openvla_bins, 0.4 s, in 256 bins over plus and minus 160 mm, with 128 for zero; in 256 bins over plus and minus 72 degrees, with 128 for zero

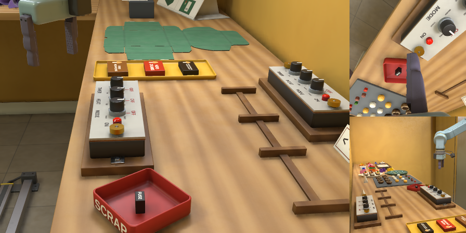R -178 -118 710, -2 91 42, 54 -35 77, 72. Camera 398, 3 -91 -42

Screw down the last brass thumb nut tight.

91 122 137 129 71 101 254
